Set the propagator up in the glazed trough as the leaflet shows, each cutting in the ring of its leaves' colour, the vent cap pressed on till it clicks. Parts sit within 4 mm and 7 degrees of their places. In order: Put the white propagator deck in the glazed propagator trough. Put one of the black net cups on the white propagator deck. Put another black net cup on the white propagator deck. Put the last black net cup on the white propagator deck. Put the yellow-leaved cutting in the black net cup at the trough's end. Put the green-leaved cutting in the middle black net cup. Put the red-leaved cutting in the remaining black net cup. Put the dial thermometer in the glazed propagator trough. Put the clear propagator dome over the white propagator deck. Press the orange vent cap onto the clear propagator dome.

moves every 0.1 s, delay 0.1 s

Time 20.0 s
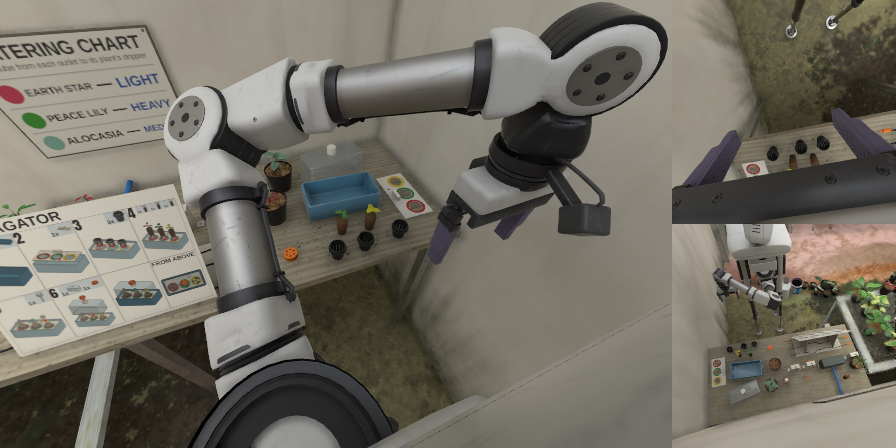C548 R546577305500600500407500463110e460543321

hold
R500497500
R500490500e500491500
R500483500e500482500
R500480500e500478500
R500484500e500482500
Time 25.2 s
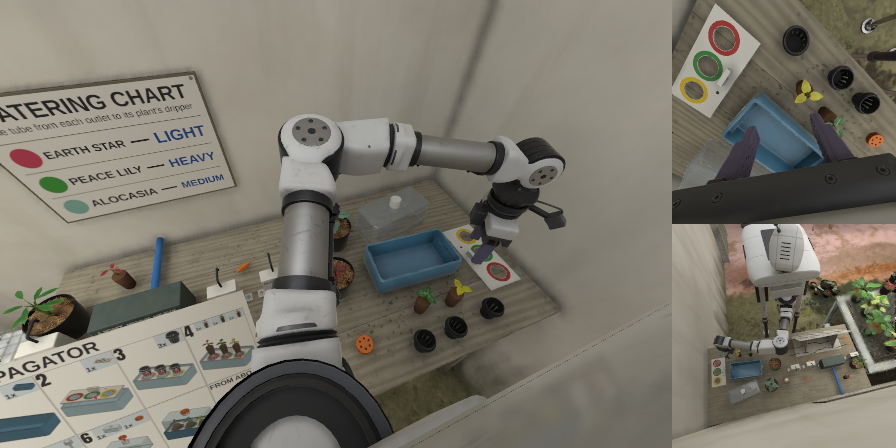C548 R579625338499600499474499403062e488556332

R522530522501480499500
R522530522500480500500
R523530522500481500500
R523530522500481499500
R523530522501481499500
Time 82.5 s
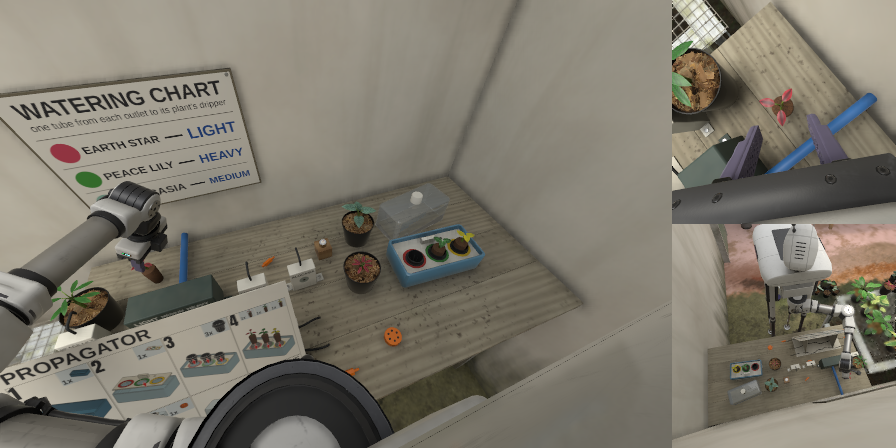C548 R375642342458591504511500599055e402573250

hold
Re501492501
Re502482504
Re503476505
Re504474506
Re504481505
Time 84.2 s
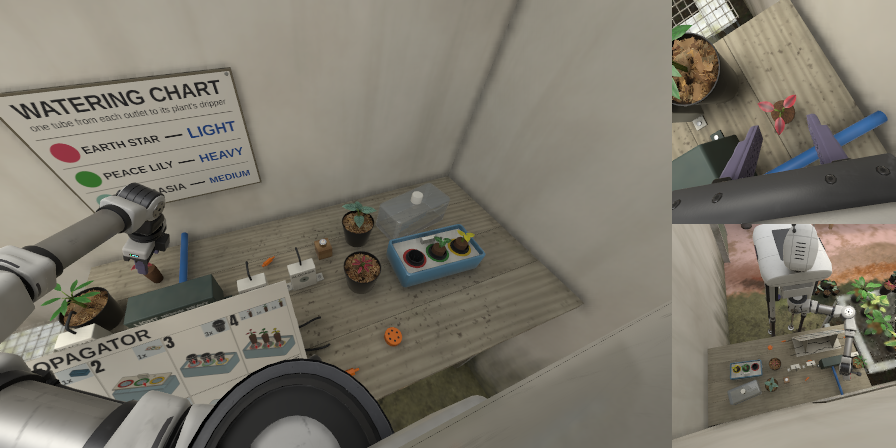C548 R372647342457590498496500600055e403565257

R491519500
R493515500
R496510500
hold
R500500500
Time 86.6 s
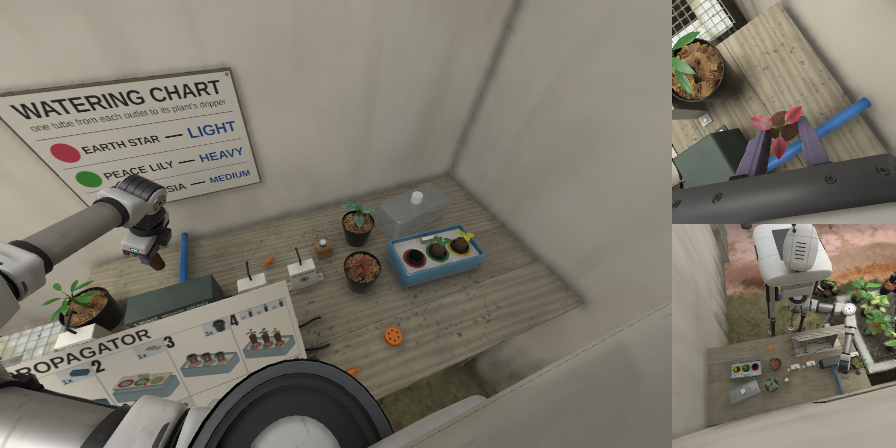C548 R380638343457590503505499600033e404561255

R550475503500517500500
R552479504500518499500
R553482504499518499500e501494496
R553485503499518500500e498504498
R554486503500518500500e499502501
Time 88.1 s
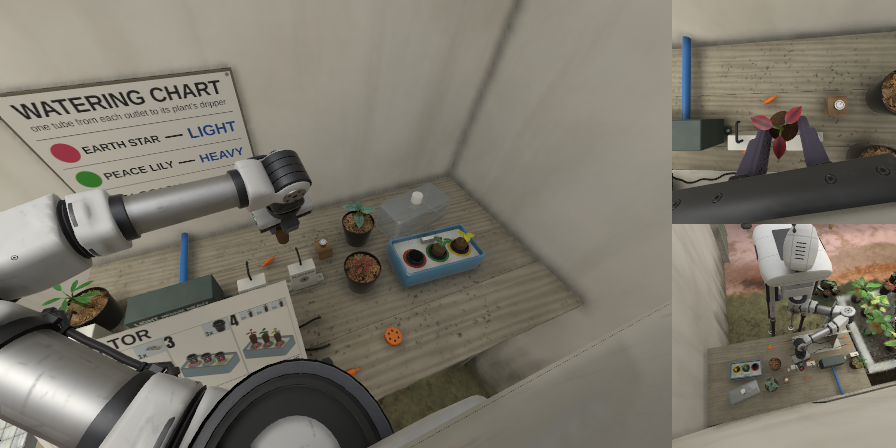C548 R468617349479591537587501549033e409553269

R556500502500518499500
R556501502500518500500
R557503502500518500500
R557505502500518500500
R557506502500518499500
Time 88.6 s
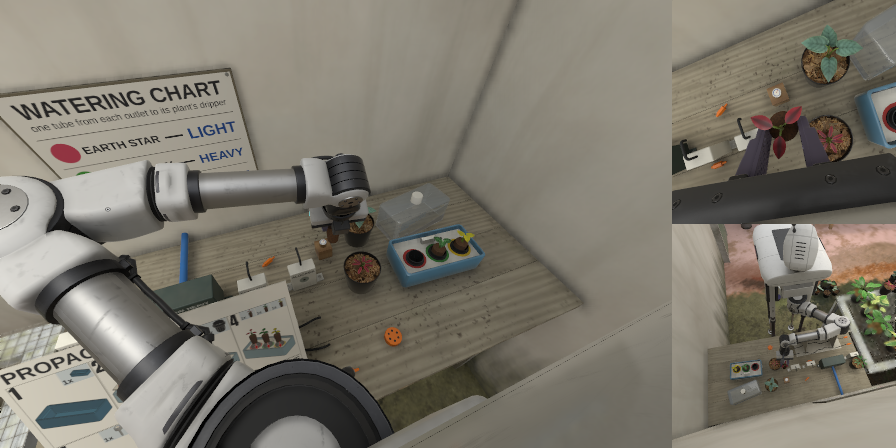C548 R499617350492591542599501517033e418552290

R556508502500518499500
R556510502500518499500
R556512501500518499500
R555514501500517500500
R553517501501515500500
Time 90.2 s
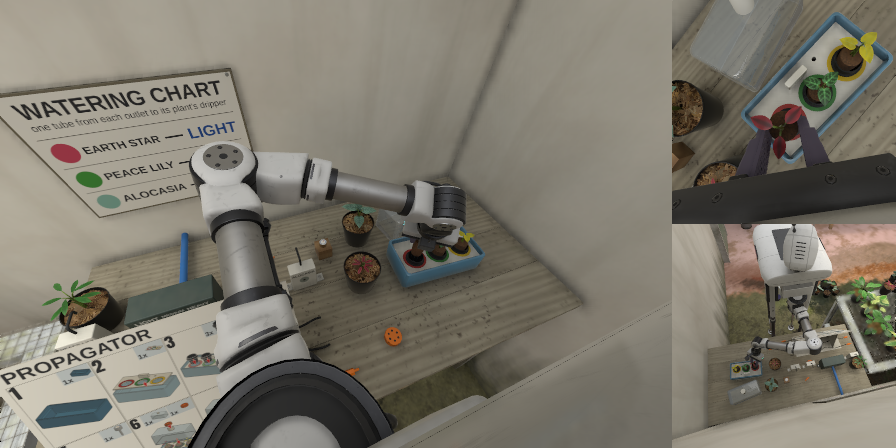C548 R553636352513591540595500469033e456563326

R500528501
R500525500
R500518500
R500513500
R500510500
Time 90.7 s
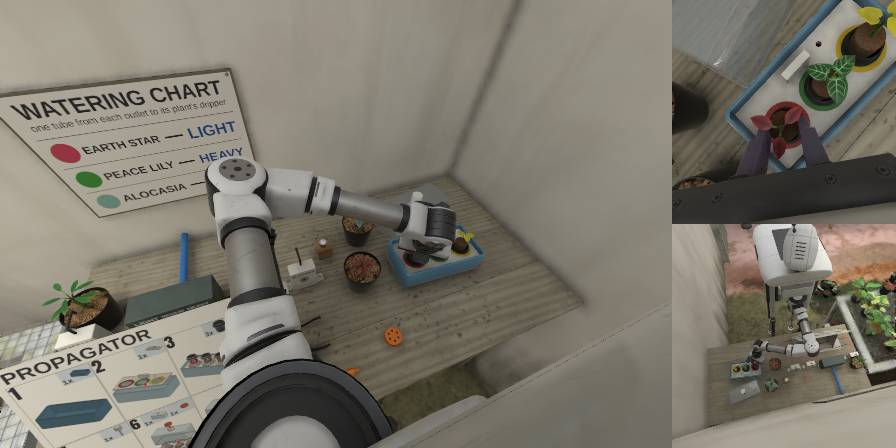C548 R553648352513591540595500469033e457570328

hold
R500501500
hold
hold
R500501500500500500514
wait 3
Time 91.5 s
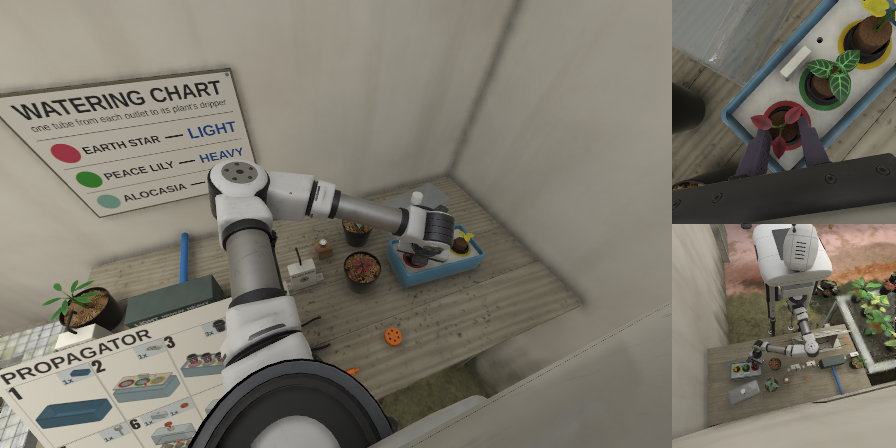C548 R553650352513590541595500469035e458572328

hold
hold
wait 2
R499492497
R498484493
R496476489
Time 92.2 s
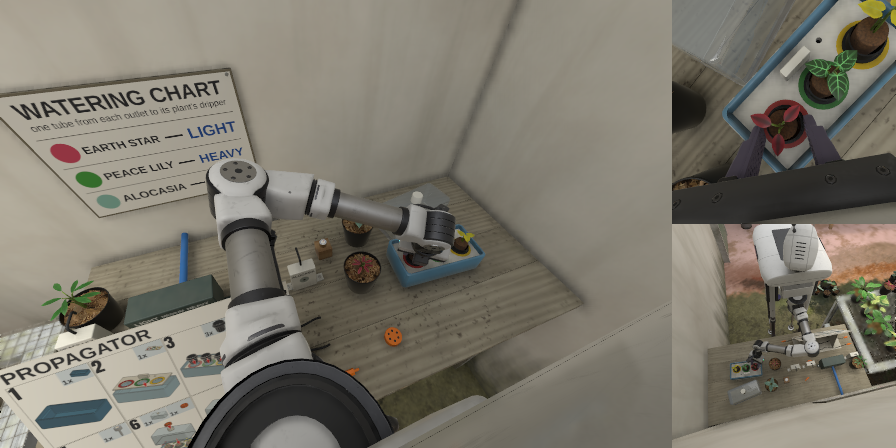C548 R553647351513590540595500469047e457572328

R495471486
R495468485
R494467486500500500493
R491472492
R487481499498501501500
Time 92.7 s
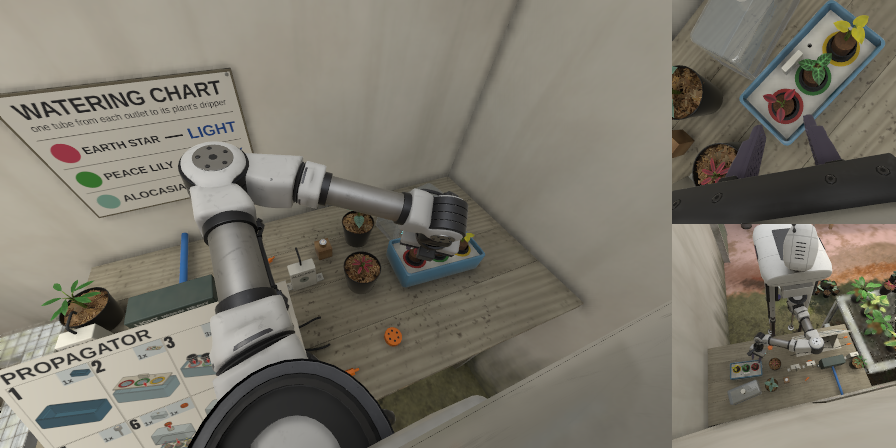C548 R550631344514590541595500468047e453562325

R475491507496502502500
R462499514494503502500
R455505518492503502500
R452510519490504503500
R452514519490504504500
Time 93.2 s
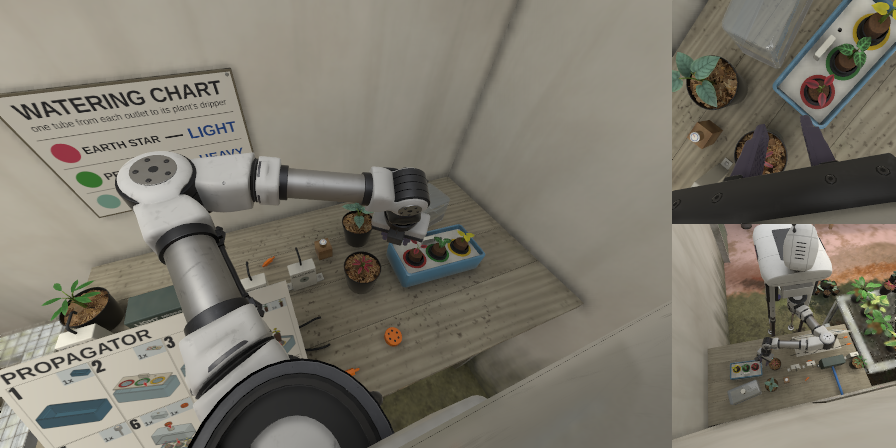C548 R532629350512594530593500464040e439561315

R452515519490504505500
R453517518490504505500
R453519518491504504500
R454521519491504504500
R456522518491504505500
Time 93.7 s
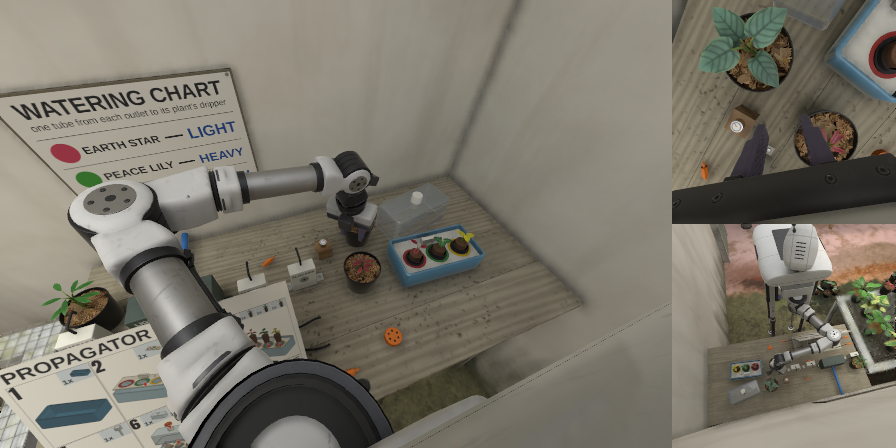C548 R506638360506599512590499457040e427566306

R460523516492504505500
R466523514494503504500
R478520509
R489515505499500501500
R496507502
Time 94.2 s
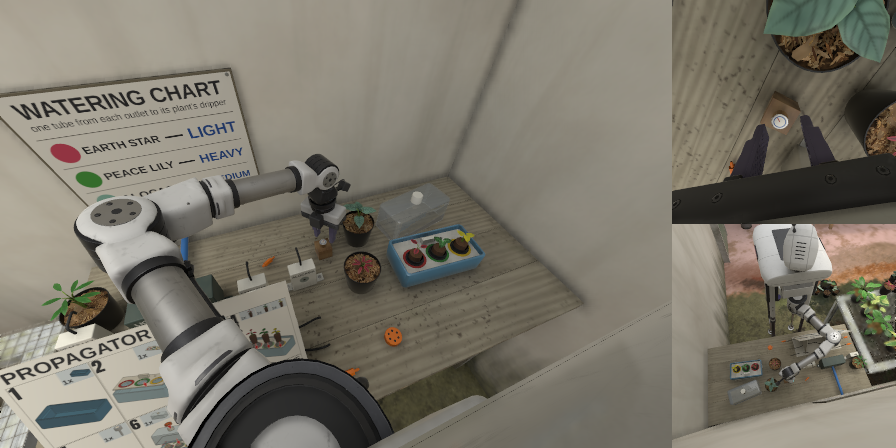C548 R489650366501600500588500452040e425571305

hold
R500500500
hold
R500502500
R499508499
R498513499
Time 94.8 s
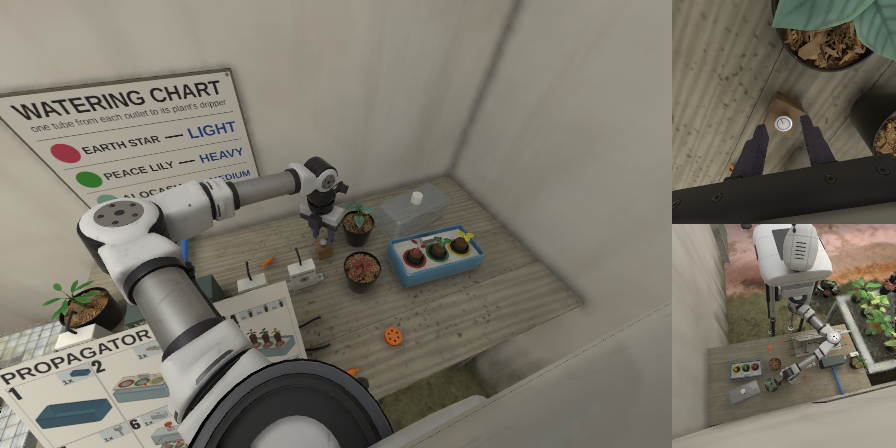C548 R488652367500600500588500453040e425572305

R498514500
R499512500
R500507500
hold
hold
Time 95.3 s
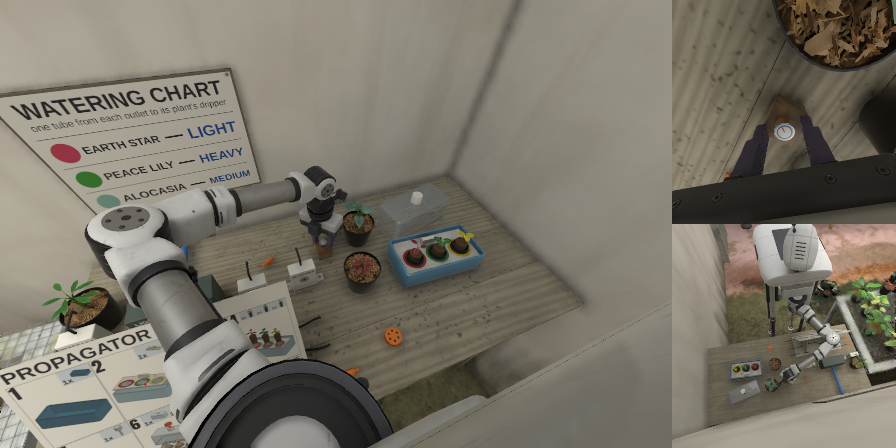C548 R487658367500600500588500453040e425575305

hold
R500500500500501500476
hold
hold
hold
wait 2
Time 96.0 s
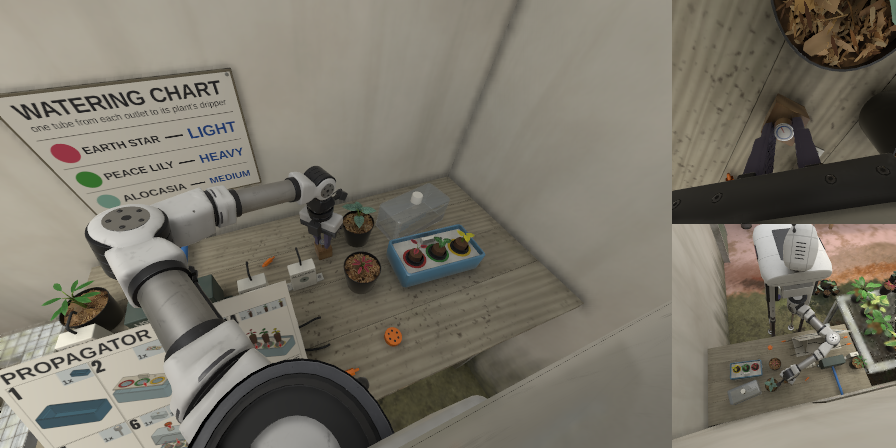C548 R487658367500600500588500452022e425575305

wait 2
R500492500
R500484500
R500477499
R500474499
R501469500500499500500
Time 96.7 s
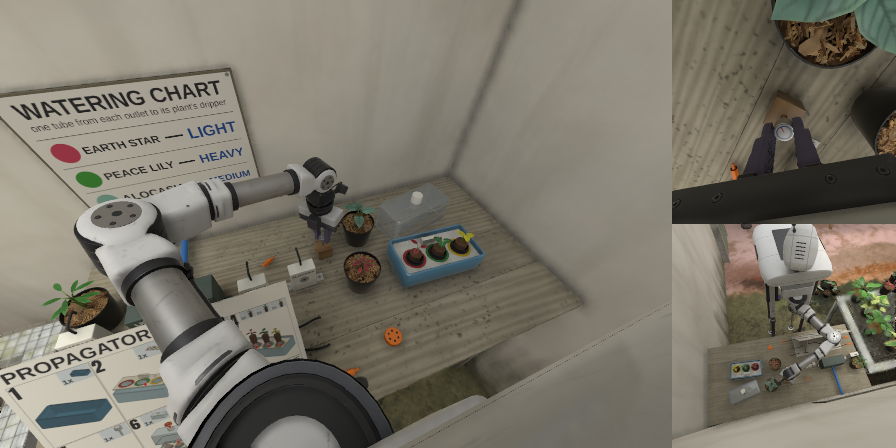C548 R487650367500600501588500452022e424572304

R502465500500498500500
R507458500499494500500
R513452500499491500500
R522452501500489500500
R530457501500487500500
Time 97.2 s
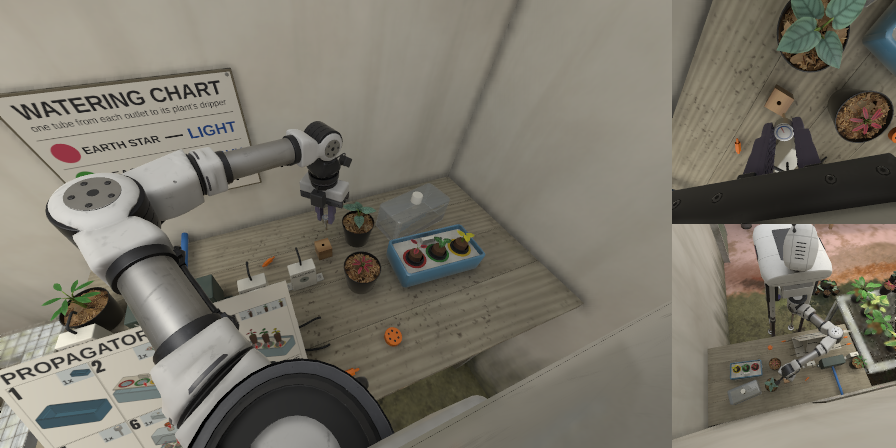C548 R491628367500600500592500461022e426561304

R539466501500487500500
R546476502500487500500
R551486502500487500500
R554494502500487500500
R554502502500487500500
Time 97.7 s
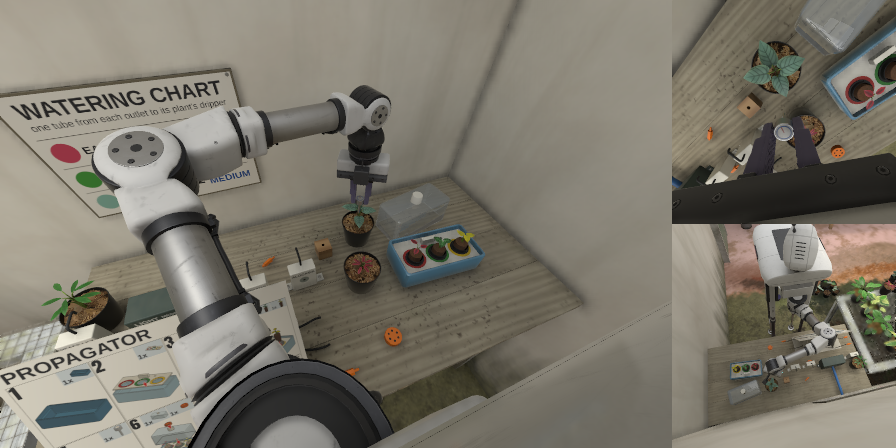C548 R515614368500600500599500485022e440551313

R554507502500487500500
R554511502500486500500
R553514502500486499500
R552517502500487499500
R551519502501487500500
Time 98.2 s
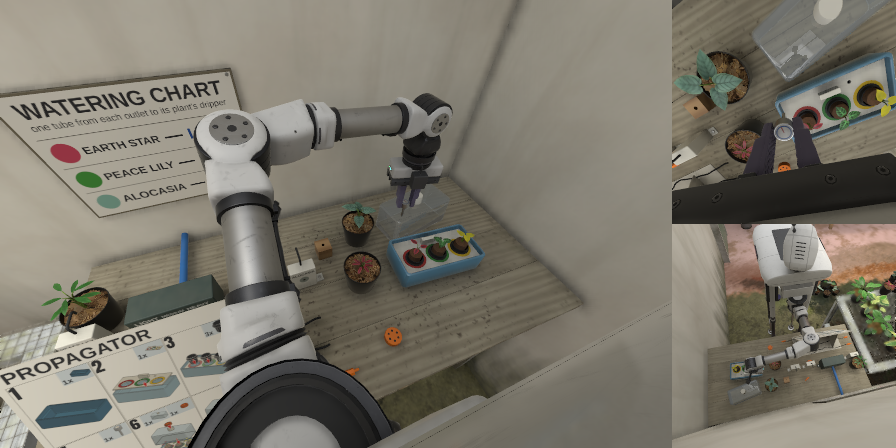C548 R544619369500600499599500511022e463551325

R550521502501487500500
R549522502500488500500
R545523501500490499500
R539522501501492499500
R528517501
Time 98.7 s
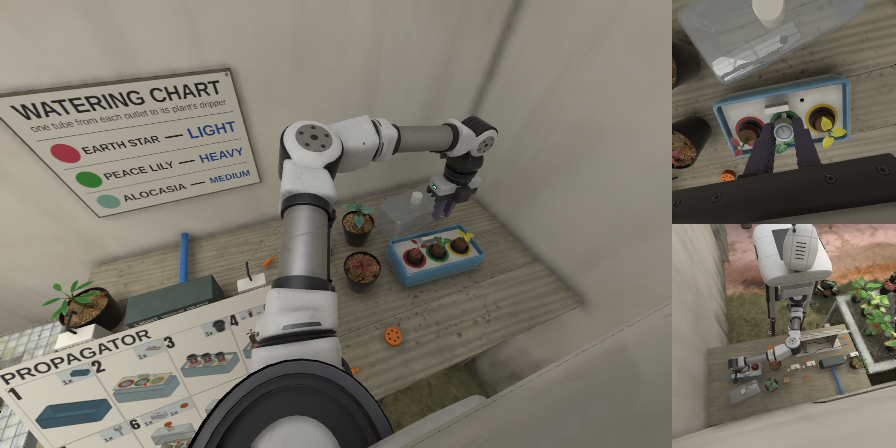C548 R570631370500600500595500533022e487558332

R517511501500499500500
R507506501
hold
hold
hold
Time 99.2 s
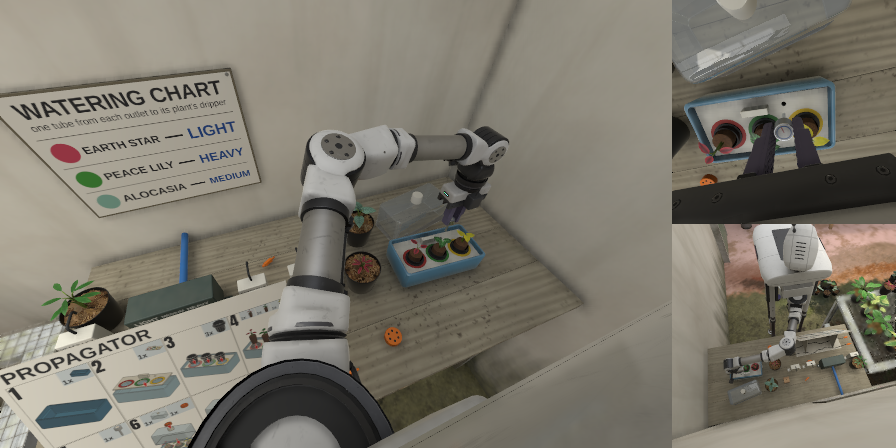C548 R577635370500600500594500535022e495562333

R500509501
R499519503501499500500
R499529503
R500533501
R500529500
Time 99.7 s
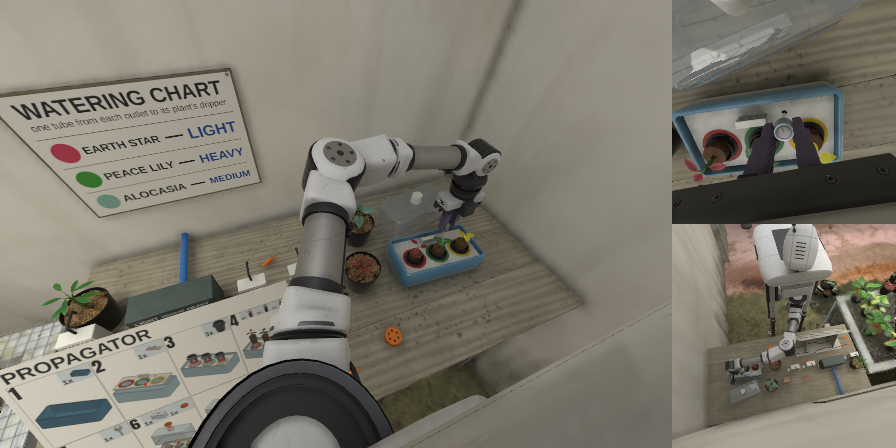C548 R576645371500600500593500536022e496566334

R500521500
R500514500
R500510500
R500505500
R500502500
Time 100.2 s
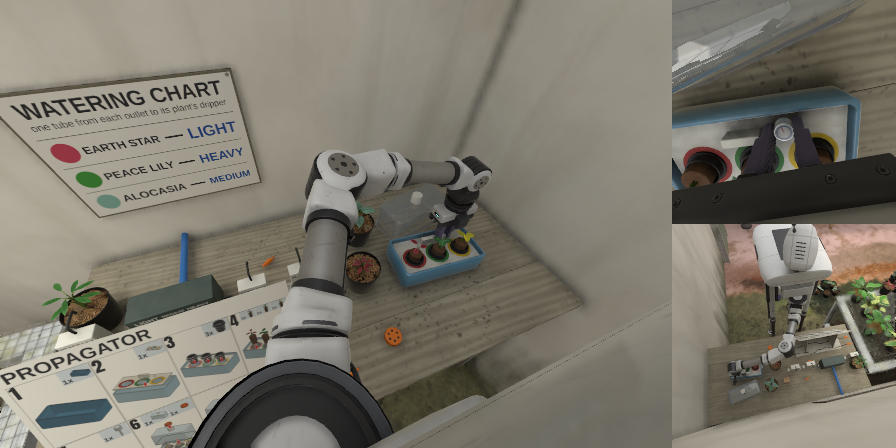C548 R576654371500600501594500535022e497572334

hold
hold
R500501500500500500510
R500501500500500500507
hold
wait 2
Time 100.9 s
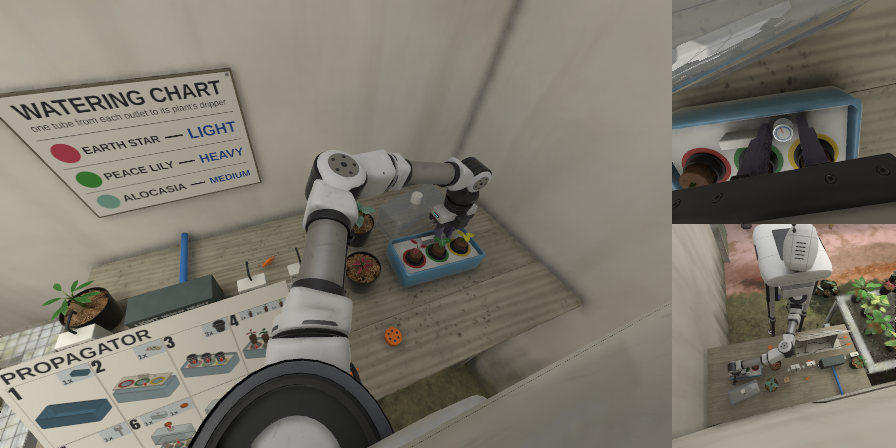C548 R576654371500600501594500535028e497572334

hold
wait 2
R500492500
R500483501
R497472506
R493464512500500500523
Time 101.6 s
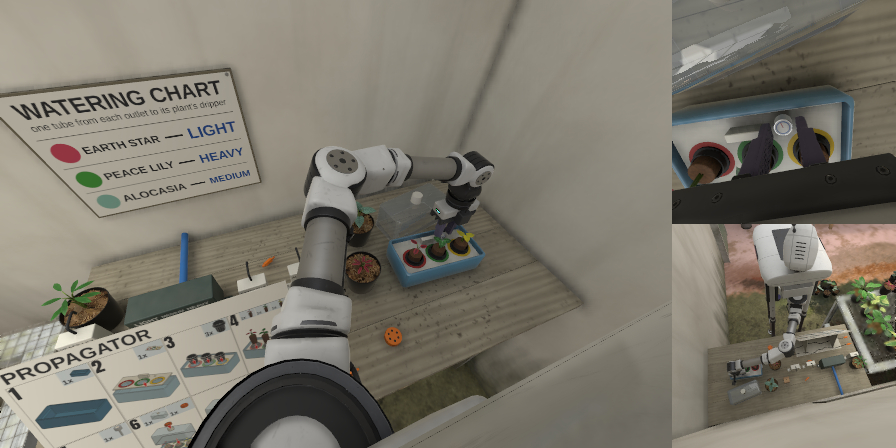C548 R576649372500600501594500535029e496570334

R489463523
R484467532499500500500
R481475539
R480484542
R480495540
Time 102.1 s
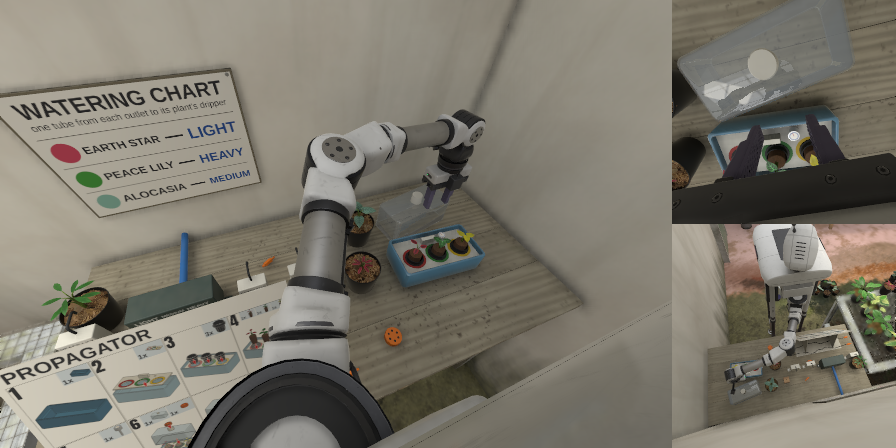C548 R568632388500600500593500536052e496564333

R482503536
R487508526
R494508515
R497505507
hold
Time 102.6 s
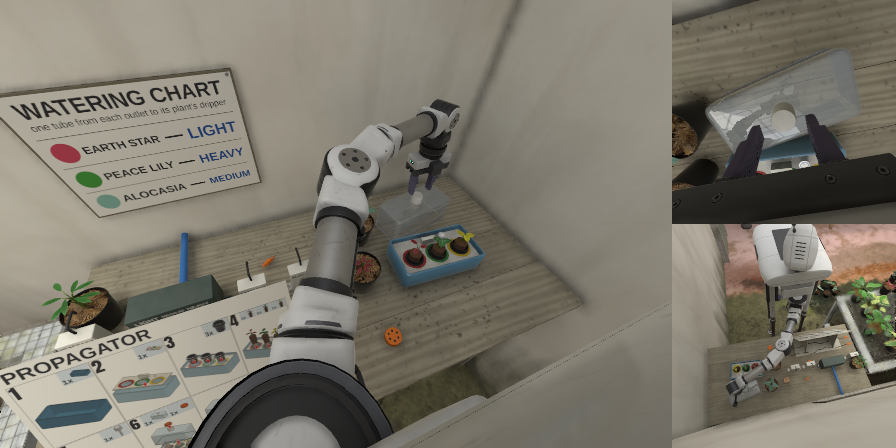C548 R561634402500600500593500536052e502569334

hold
hold
R500506499
R500513497
R500516498
R500516499
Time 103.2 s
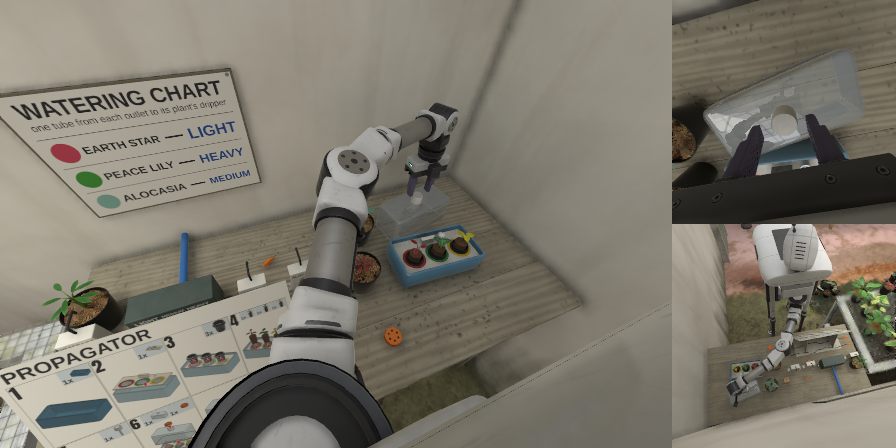C548 R561637401500600500594500535052e501570334

R500513500
R499510500
hold
R500502500
hold
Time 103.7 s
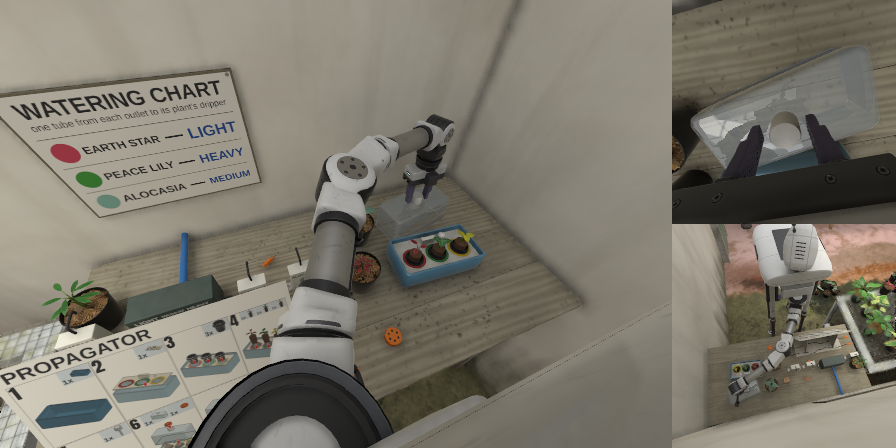C548 R561643401500600500594500535052e501573334

hold
R500500500500500500474
hold
hold
hold
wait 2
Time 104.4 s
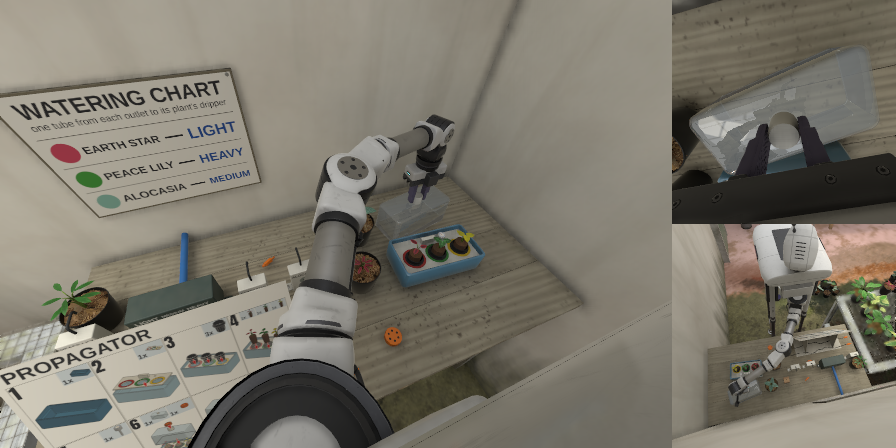C548 R561643401500600500594500535033e501573334

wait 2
R500493500
R500484500
R500471500
R500461498500501500500
R501455492500503500500
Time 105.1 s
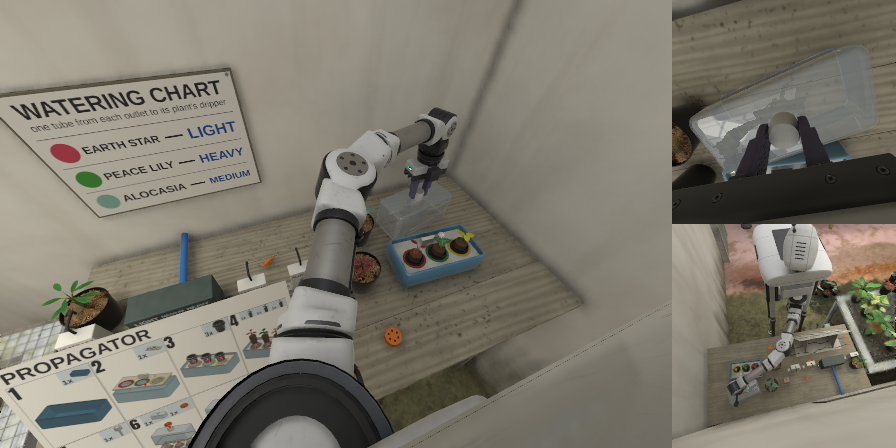C548 R561636401500600500594500535033e501570334

R503454485500506500500
R504457476500507500500
R506462469500507500500
R507469463500507500500
R508475458499507500500
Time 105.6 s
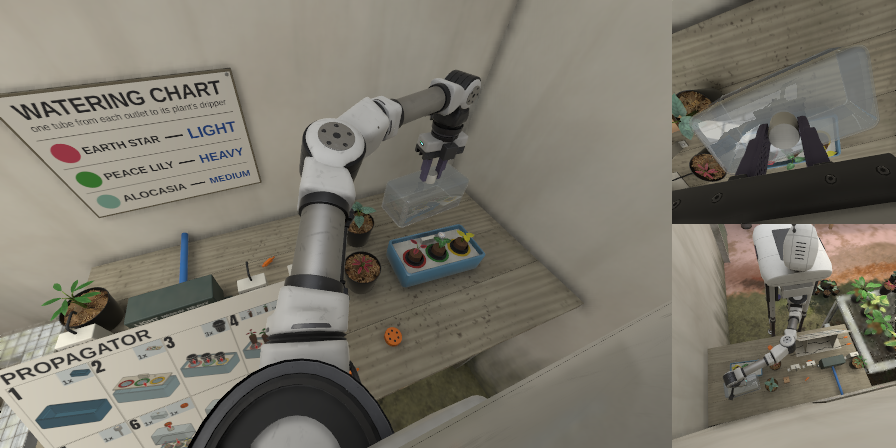C548 R563613391500600501597500526033e494556332

R509482454499507500500
R509489453499507500500
R508498456499506500500
R507505463499505500500e490503500
R506507474e494512504
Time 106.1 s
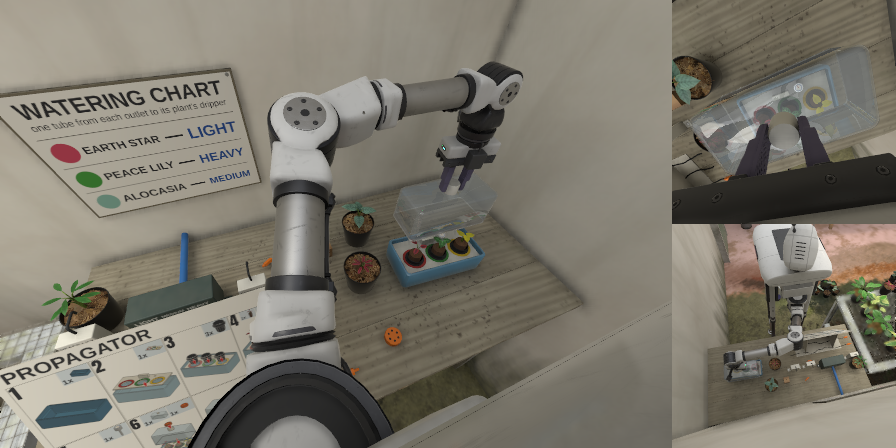C548 R567605368500600501599500514033e486547329

R503507485e496512504
R501504493500500500500
hold
hold
R500500500
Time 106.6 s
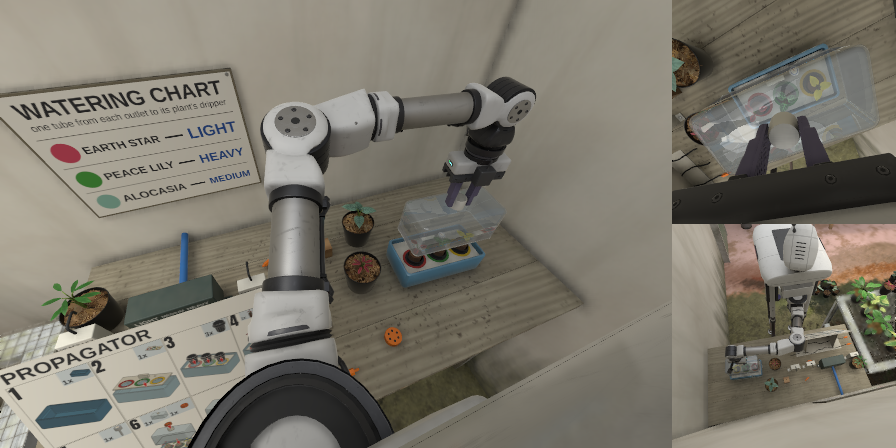C548 R569608360500600500599500511033e483551330

R500502500
R501508500
R501517500
R501526500
R500531500
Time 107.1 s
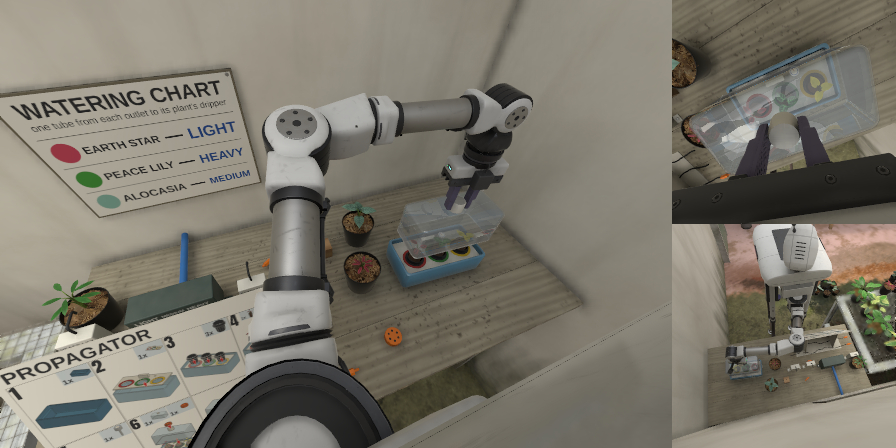C548 R569612360500600500599500511033e484553330

R500526500
R500517500
R500508500
hold
hold
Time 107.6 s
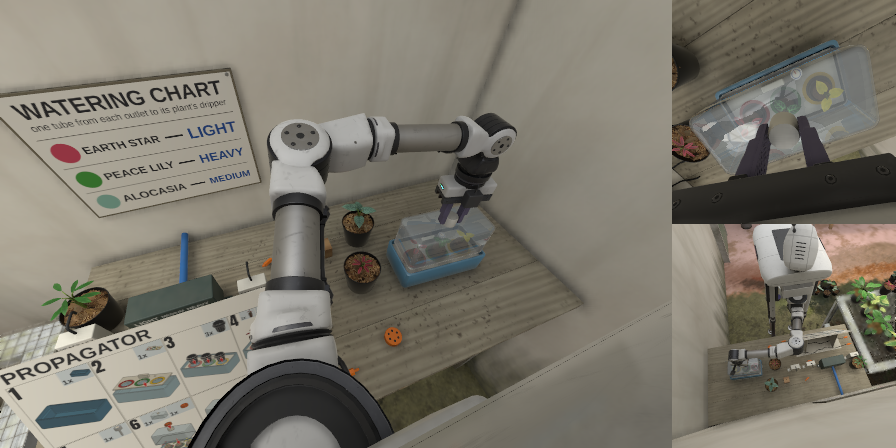C548 R570624360500600500599500511033e483558332

hold
R500503499500499499500
R500506499
R500508499
R500508500
R500507500
